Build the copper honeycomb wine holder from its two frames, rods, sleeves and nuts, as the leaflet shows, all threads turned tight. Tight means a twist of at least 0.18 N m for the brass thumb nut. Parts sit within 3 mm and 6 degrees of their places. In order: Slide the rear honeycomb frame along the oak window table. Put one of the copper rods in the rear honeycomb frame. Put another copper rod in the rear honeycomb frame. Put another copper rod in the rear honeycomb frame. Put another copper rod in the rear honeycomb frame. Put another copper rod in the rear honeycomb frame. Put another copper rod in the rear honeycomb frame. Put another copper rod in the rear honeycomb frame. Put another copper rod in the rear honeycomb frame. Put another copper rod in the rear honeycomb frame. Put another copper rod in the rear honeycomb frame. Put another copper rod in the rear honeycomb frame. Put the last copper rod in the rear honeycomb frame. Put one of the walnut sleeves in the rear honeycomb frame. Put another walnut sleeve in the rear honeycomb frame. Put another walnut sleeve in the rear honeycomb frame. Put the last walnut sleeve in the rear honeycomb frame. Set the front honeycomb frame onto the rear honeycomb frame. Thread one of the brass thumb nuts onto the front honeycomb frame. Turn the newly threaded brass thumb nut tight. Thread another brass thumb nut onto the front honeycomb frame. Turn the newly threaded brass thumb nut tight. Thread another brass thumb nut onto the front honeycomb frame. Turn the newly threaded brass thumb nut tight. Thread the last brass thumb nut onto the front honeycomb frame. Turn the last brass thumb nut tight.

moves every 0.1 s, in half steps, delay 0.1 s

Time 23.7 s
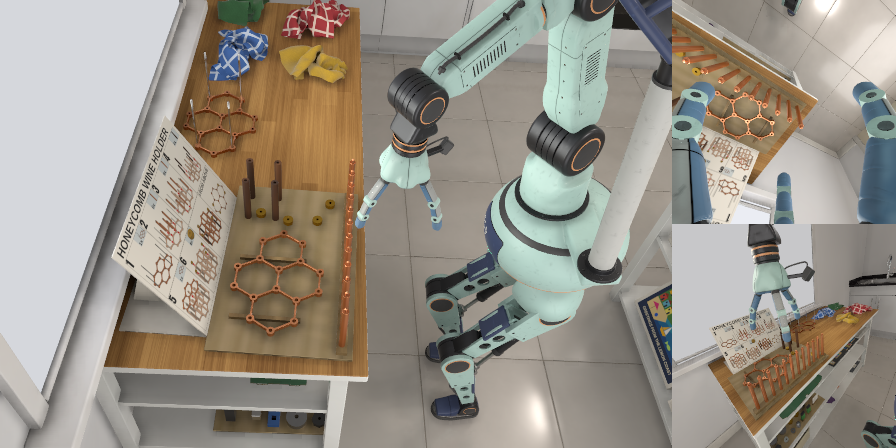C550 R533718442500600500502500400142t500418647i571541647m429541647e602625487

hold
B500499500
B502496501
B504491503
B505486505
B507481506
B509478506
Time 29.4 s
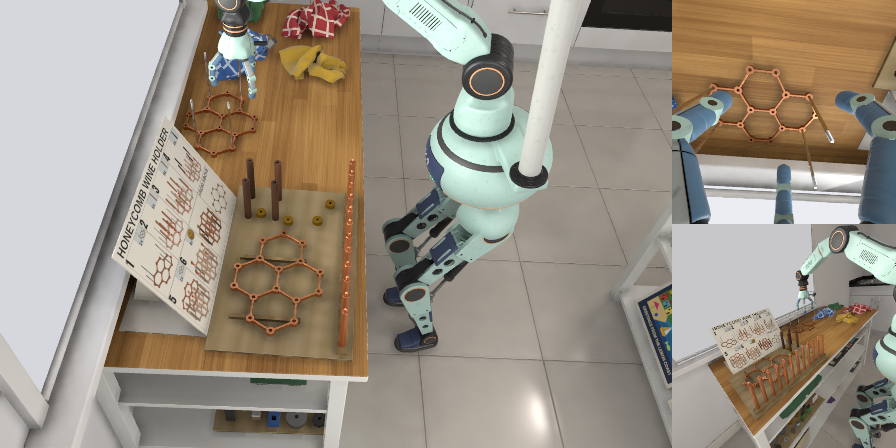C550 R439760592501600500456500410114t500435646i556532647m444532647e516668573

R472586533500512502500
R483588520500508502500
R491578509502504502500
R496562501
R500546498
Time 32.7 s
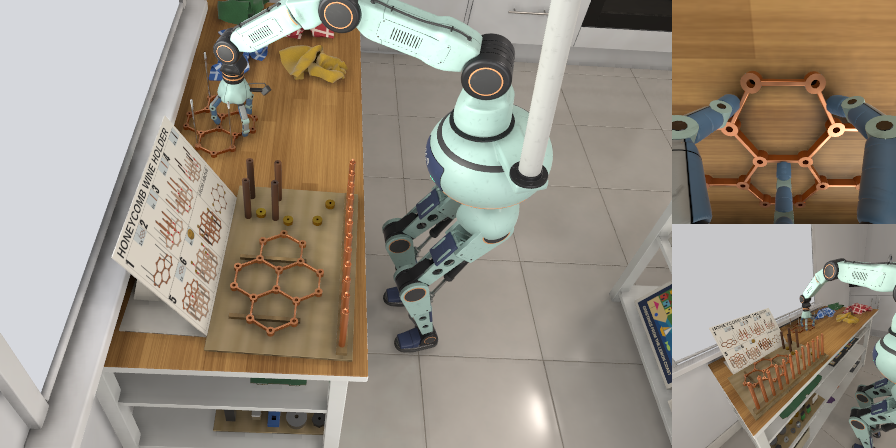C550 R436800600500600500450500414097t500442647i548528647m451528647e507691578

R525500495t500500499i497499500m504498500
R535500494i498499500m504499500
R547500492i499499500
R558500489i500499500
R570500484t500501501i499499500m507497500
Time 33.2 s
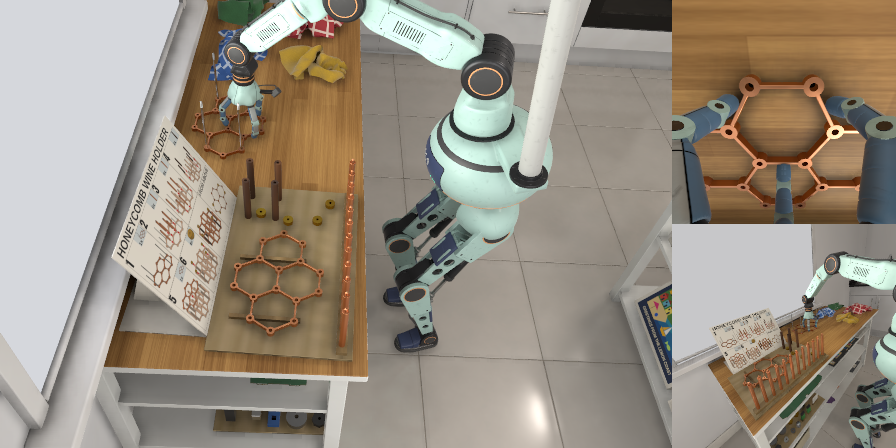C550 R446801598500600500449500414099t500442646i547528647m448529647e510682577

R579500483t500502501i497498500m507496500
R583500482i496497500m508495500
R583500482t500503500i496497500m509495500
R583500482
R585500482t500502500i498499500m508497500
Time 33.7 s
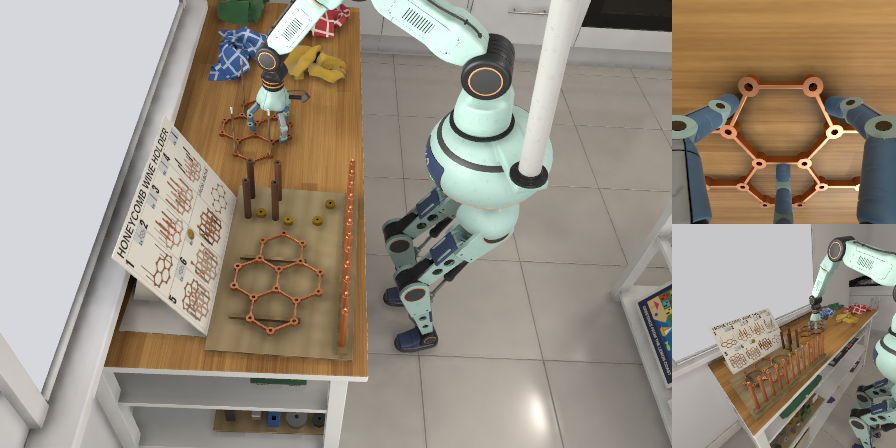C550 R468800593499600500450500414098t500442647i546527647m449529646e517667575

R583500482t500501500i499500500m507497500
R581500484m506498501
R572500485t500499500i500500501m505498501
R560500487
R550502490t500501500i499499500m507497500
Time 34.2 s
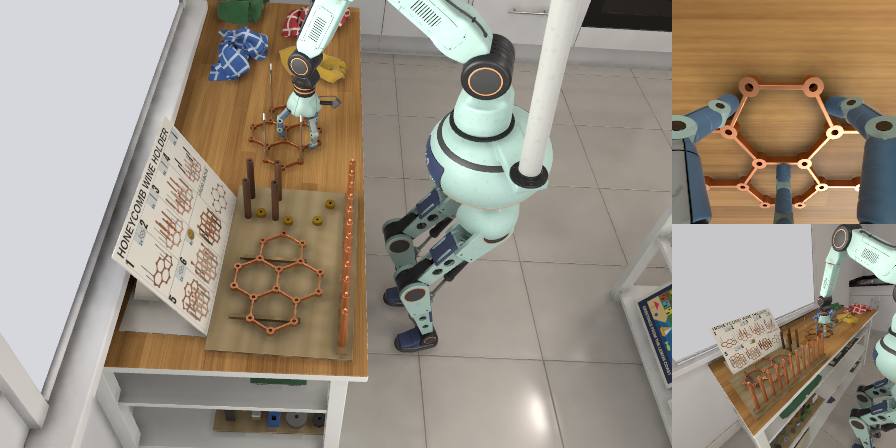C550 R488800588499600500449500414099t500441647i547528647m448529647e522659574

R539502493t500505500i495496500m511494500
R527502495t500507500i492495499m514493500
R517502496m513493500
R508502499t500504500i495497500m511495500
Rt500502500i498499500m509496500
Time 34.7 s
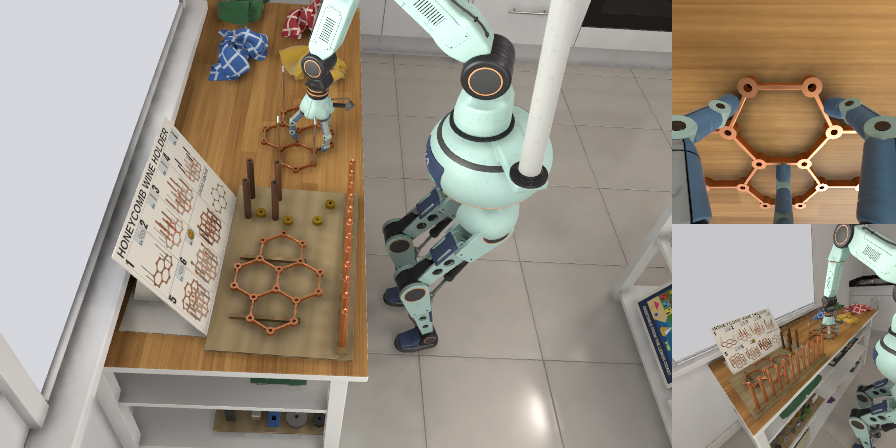C550 R494800587500600500450500414097t500442647i545527647m448529647e524657573

R500500500t500501500i500499500m507497500
Rt500499500i501500500m505498500
Ri501501500m503499500
R500500500i499500500m501500500
R500498500i500501500m499501500
R500492500t500498500i502501500m497502500
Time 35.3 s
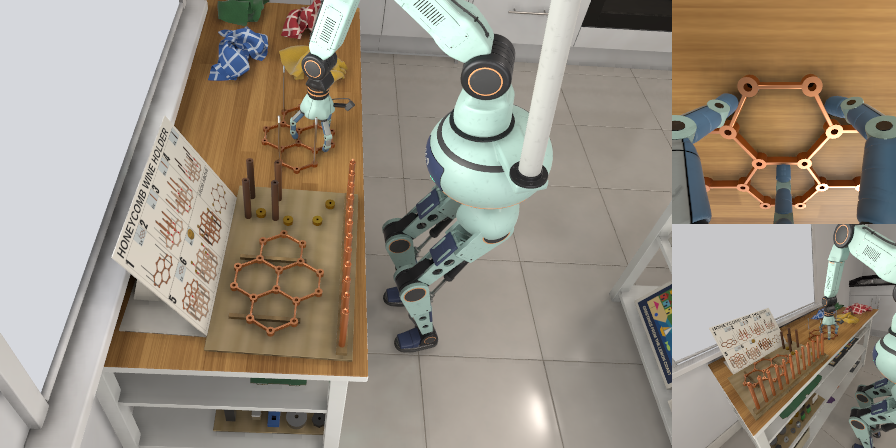C550 R494800587500600500450500414100t500441647i547527647m448529646e524657573

R500484500t500496500i504502500m496502500
R500470500i504502500
R500460500t500498500i505503500m501500500
R500472500m502500500
R500490500t500501500
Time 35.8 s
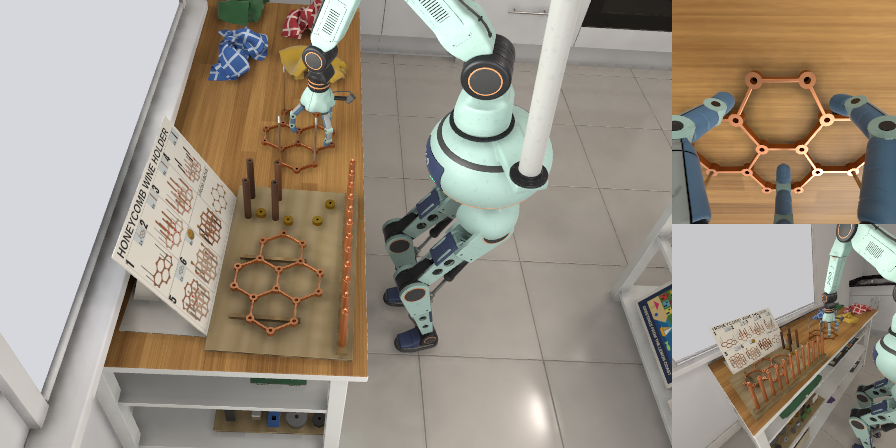C550 R495793587500600500450500414108t500437647i552530647m446531646e528651572

hold
hold
R500482500t500507500i496497500m505497500
R500460500t500512500i491494500m511494500
R500440500i490494500m511494500
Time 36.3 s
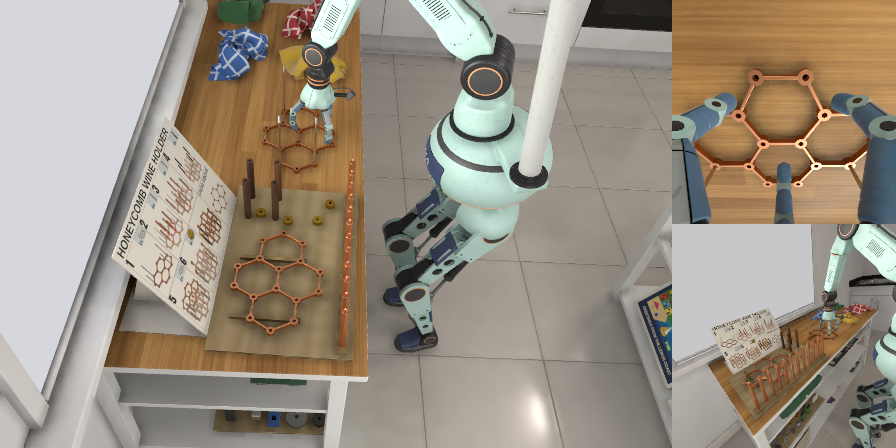C550 R494789587500600500450500414098t500444647i550528647m450529646e531649571

R502428498500496500500t500507500i490494500m511494500
R503416492500492500500t500504500i490494500m510494500
R506408485500490500500t500504500i490494500m510494500
R512408469500488498500t500507500i489494500m510494500
R518414456498488498500t500511500i489494500m510494500
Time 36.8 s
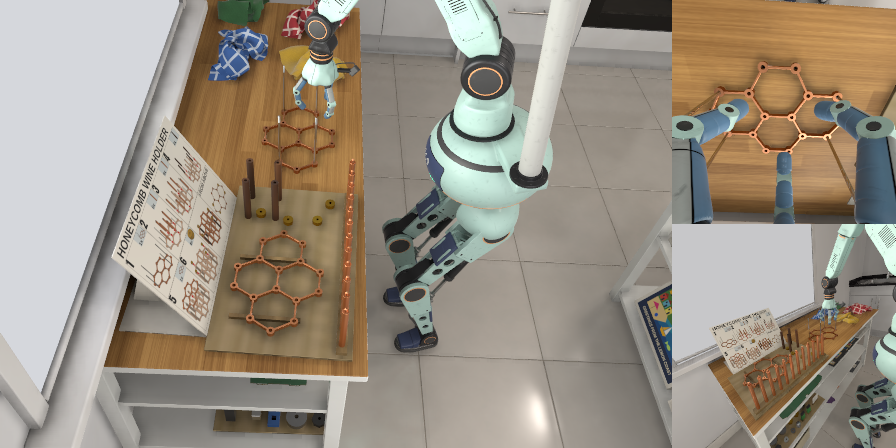C550 R496766583500600501456500410068t500454647i535520647m466520647e548635565

R523430440498488500500t500512500i490494500m510494500
R529446427500488500500t500512500i495497500m504497500
R533464415500488498500i496498500m504498500
R533478409498488498500t500504499i494497498m505497499
R535490408498488498500t500504500i498499500m502499500
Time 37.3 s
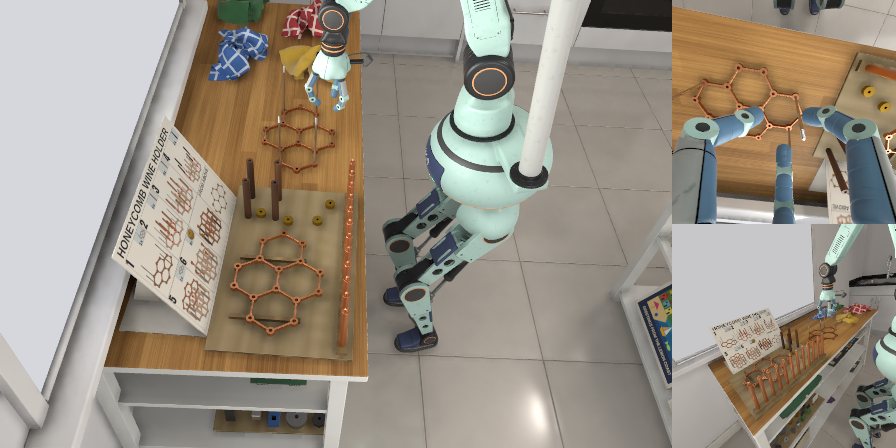C550 R504752563500600501466501406043t500469647i524514647m475514646e564627557

R537498408498488500500t500505499i495497499m504498499
R538502406498488500500t500503500i502501500m499500500
R536504406498488500500
R533506409498488498500
R532506417498488498500
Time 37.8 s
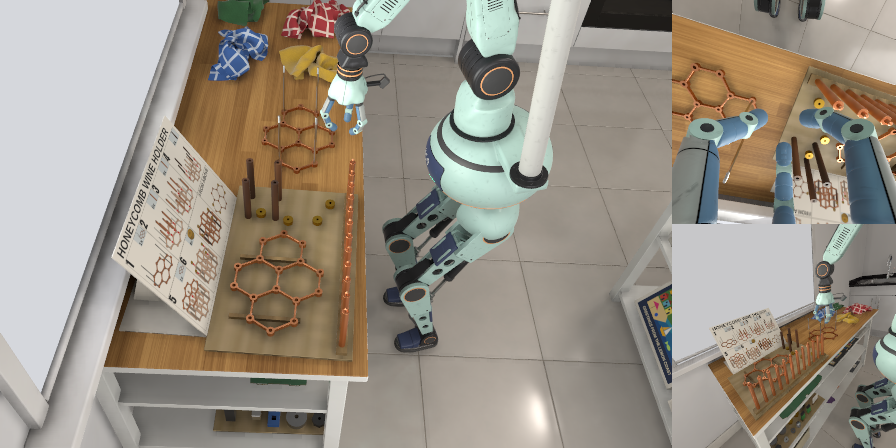C550 R513752538500600501477501403039t500472646i524514646m476513646e570626553

R529506429498490500500
R521506442
R513512463
R506516483
hold
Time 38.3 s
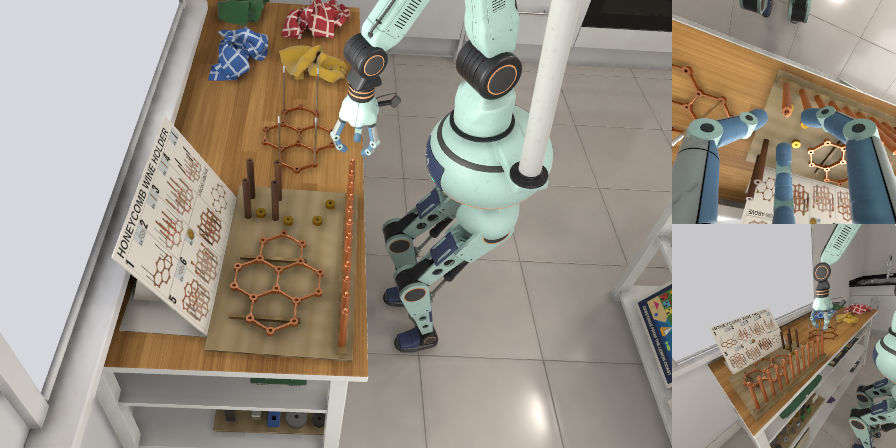C550 R518755525500600501482501402040t500472646i525514646m476513646e569626550

R500504498498498500500
hold
R500500500
R498504500t500506500i496498500m504498500
R496524498t500512500i490495500m510495500
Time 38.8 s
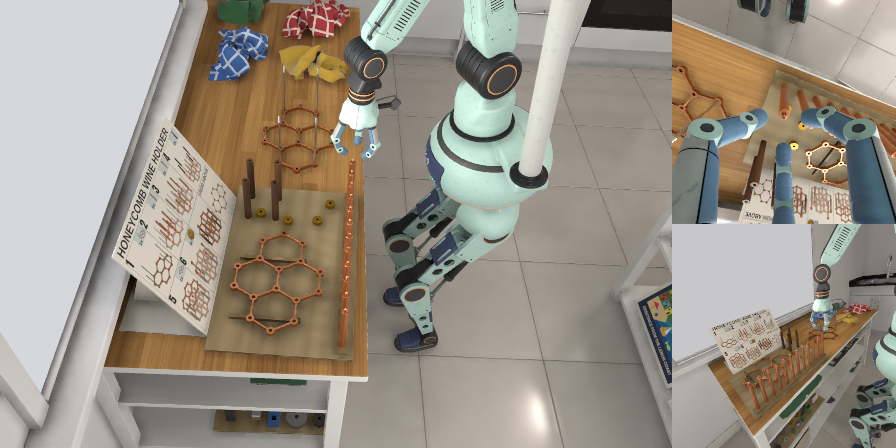C550 R518756525500600500482500402038t500473646i524514646m476513646e568626550

R494548497t500512500i490495500
R496556498i490494500m510494500
R500548500t500505500i496497500m504498500
R502532500i496497500m504498500
R502516500t500503499i497498499m503498499
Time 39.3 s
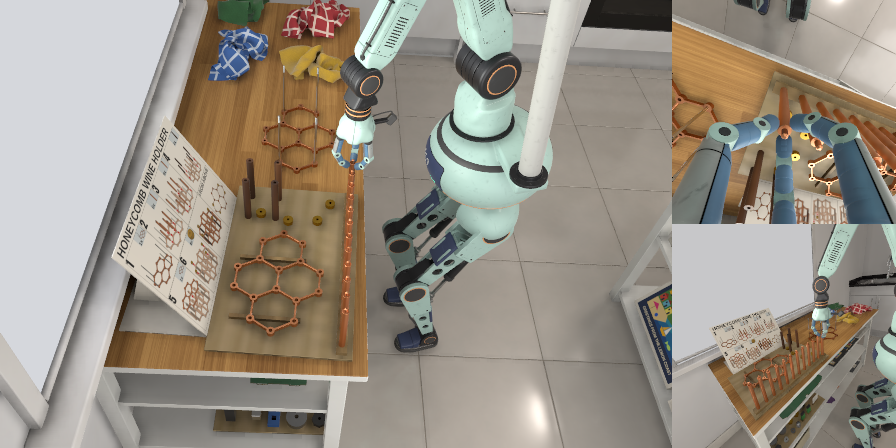C550 R517768524500600500482500402014t500486647i513508647m487508647e558631545

R500506500t500505497i493496496m507496496
Rt500508495i489494493m511494493
Rt500508496i490494494
hold
Rm509495495
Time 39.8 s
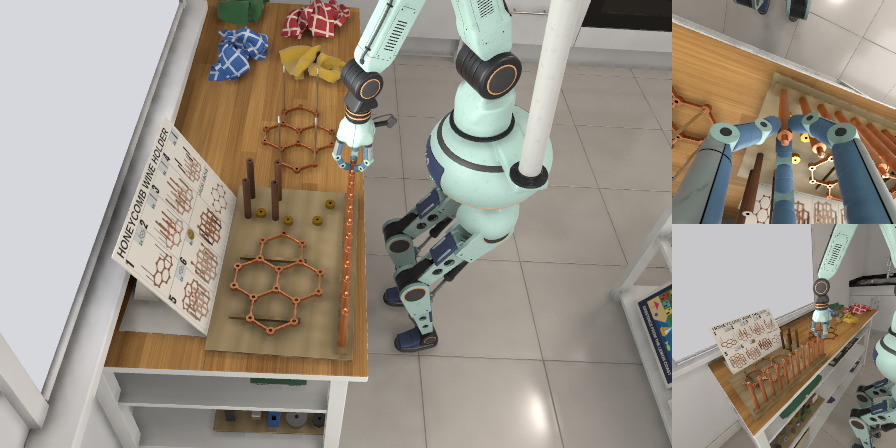C550 R517768524500600500482500402010t500488646i512506646m489507645e557631545

Ri490495495
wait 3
R500496500
R500482500
R500466500
R500446500
R500430502
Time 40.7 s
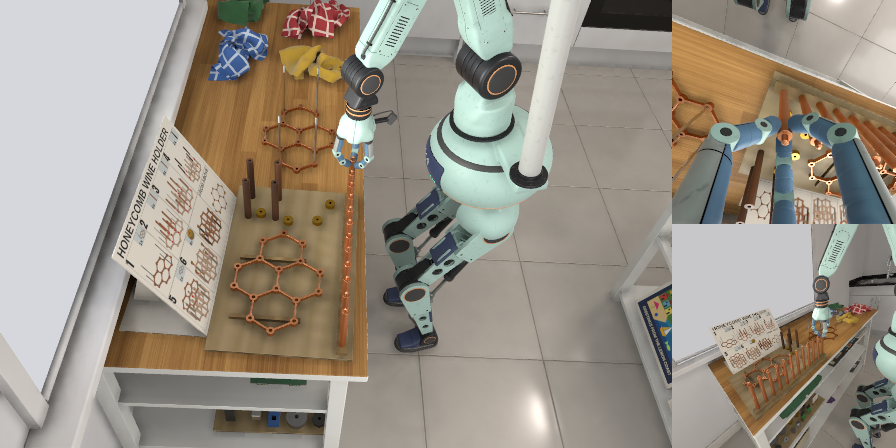C550 R517763524500600500482500402010t500488646i512506646m489507645e563628547

R498412504500504500500
R495400507500506498500
R490398519500508498500
R480402532500508500500
R468416548500508500500
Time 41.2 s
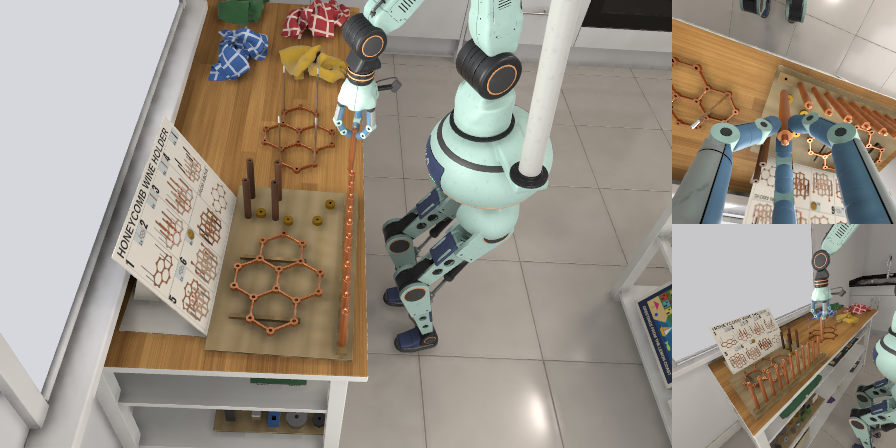C550 R516738528500600500478500403010t500488646i512506646m489507645e582623556

R458432563500508498500
R448454576502508498500
R443474588502508500500
R440492591502510500500
R440502593502510500500
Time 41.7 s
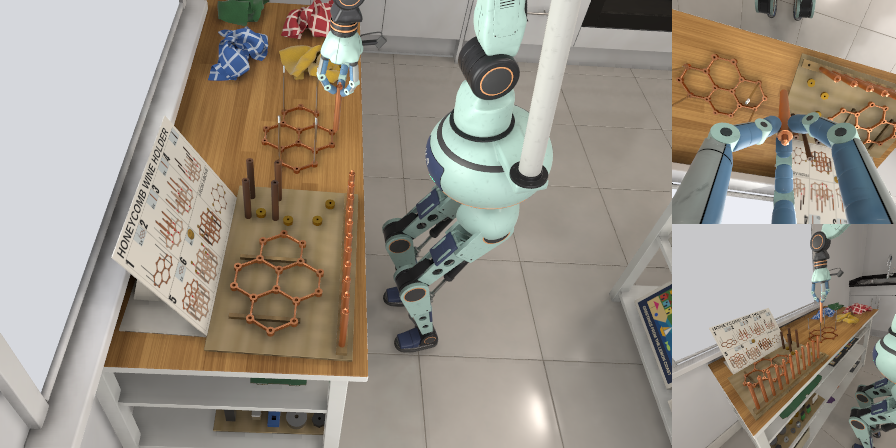C550 R503724547500600499470499405010t500488646i512506646m489507645e580623556

R440508591502508500500
R440510591502508500500
R440512591502508500500
R440514591502508502500
R443520590502508502500
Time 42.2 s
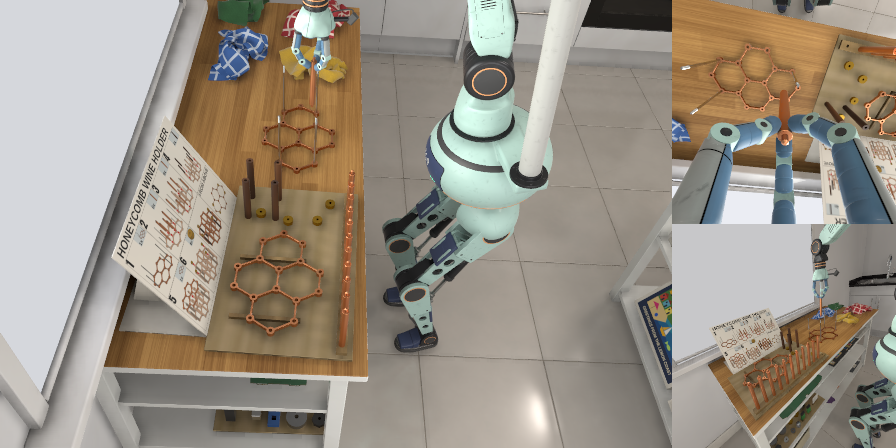C550 R488726572501600499463499407010t500488646i512506646m489507645e564627559

R443528588502508500500
R445542584504510500500
R450558579504510502500
R458576565502508502500
R468590550502508500500
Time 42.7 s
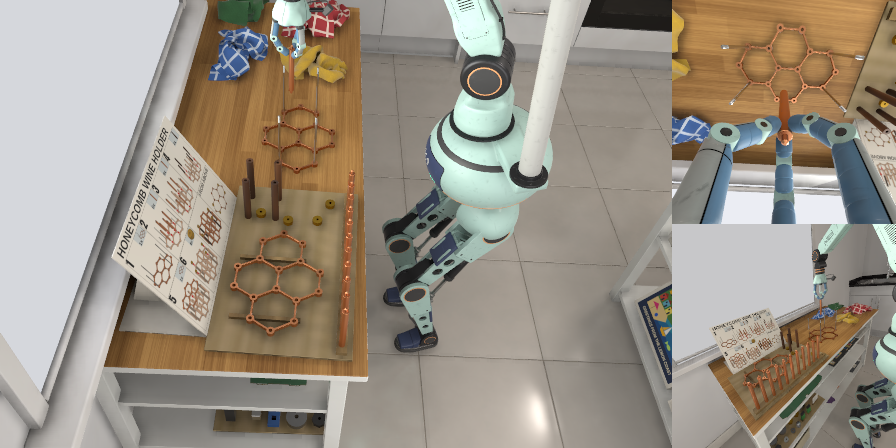C550 R474736595500600500455500411010t500488646i512506646m489507645e545637569

R476596533502508500500
R485596522502506502500
R493584511502504502500
R498570504
R500550500
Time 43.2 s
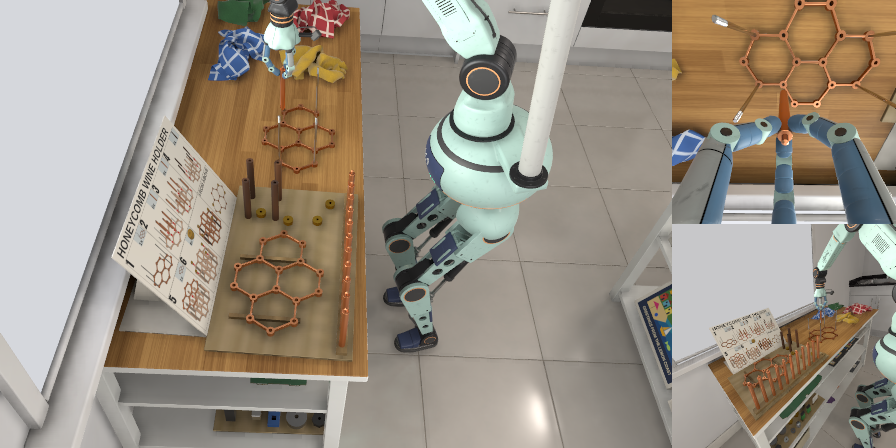C550 R469760602501600500451500413010t500488646i512506646m489507645e533647575

R502532498
R500516498
R500504500
hold
hold
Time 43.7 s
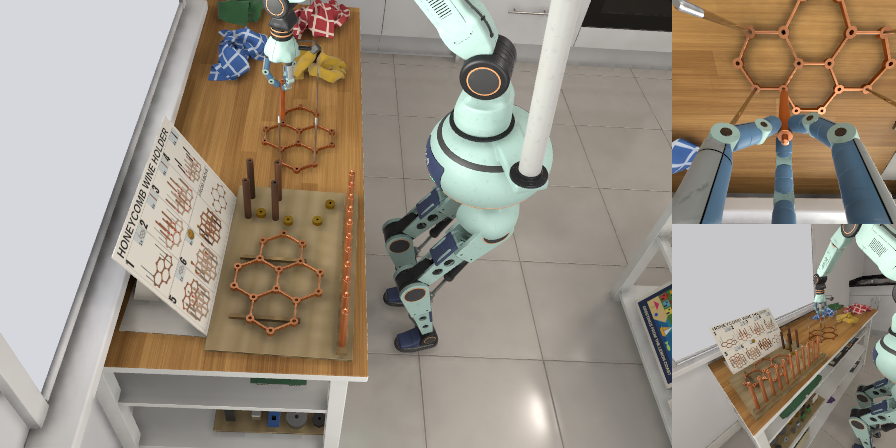C550 R469766602500600500451500413010t500488646i512506646m489507645e532649575

hold
R500502502498500500500t500507497i489496494m509494495
R500504504496500498500
R500506504
R500506500
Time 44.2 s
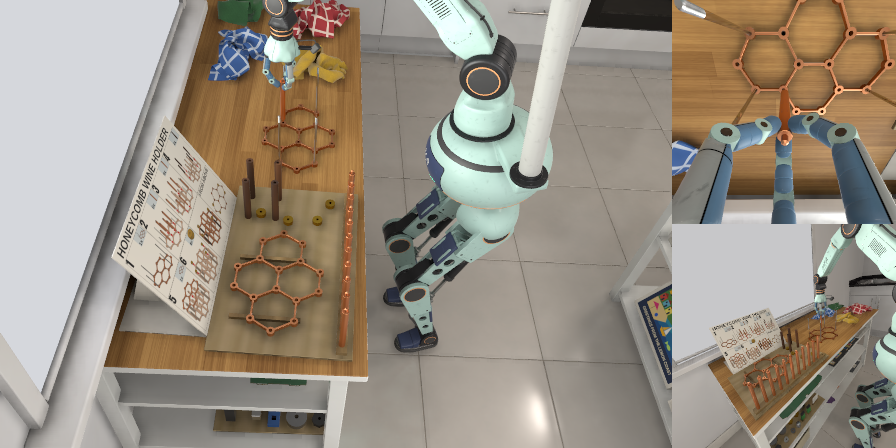C550 R469767602501600499450499413010t500488646i511507645m488506646e531650576

R500506498
R500508500
R500508500
R500508500
R500512500i491495495
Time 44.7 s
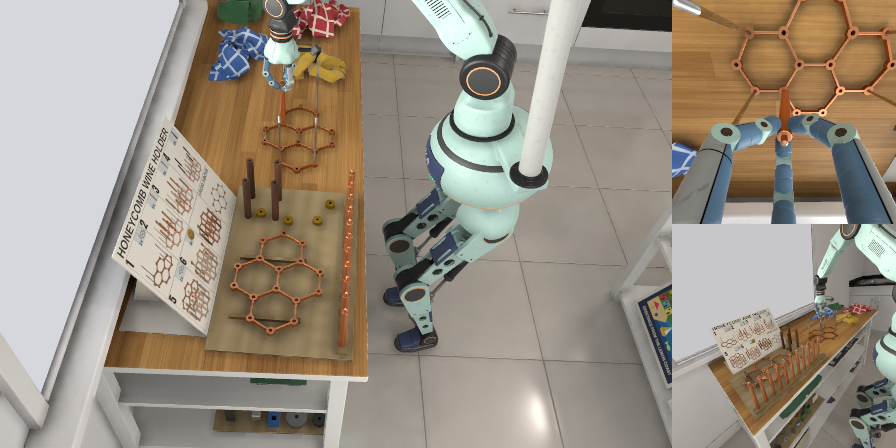C550 R469768602501600499450499413010t500488646i511507645m488506646e530650576

R502514500
R500500500
Rm511497495
hold
hold
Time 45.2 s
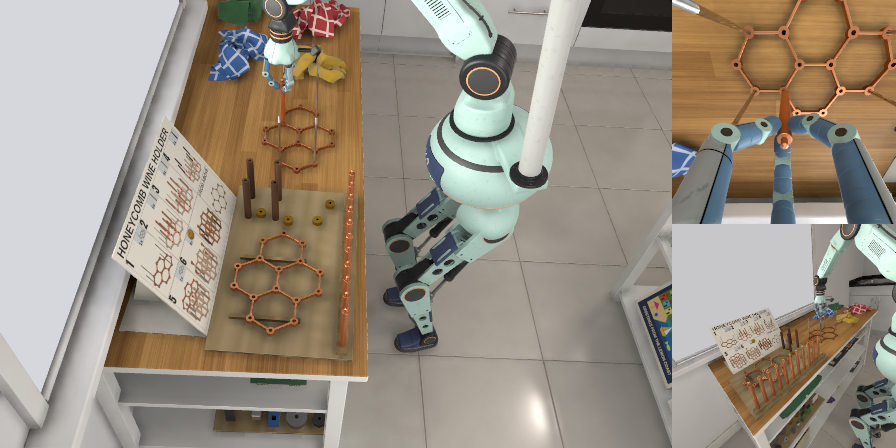C550 R469769602501600499450500413010t500488646i511507645m488506646e530650576

hold
hold
R502488498
R502480498
R502486500
R500496502
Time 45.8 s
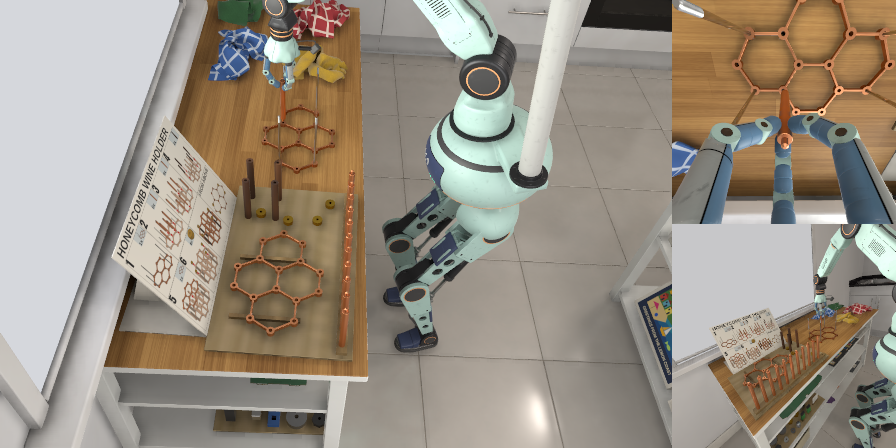C550 R470766602501600499451499413010t500488646i511507645m488506646e532649576

hold
hold
hold
R500502498502500500500i491495496m512497495
R500506498
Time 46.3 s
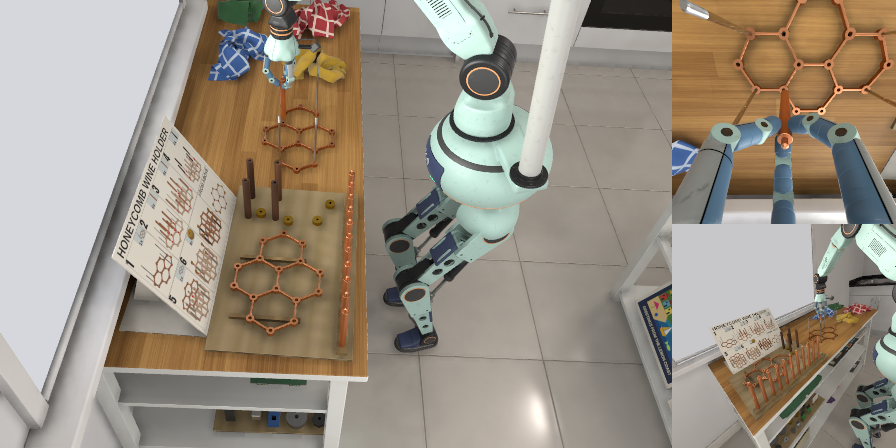C550 R469766602501600499451500413010t500488646i512507645m488506646e531649576

R500506498502500500500
R500506500502500500500
R500508500502500500500
R502510500
R500508500
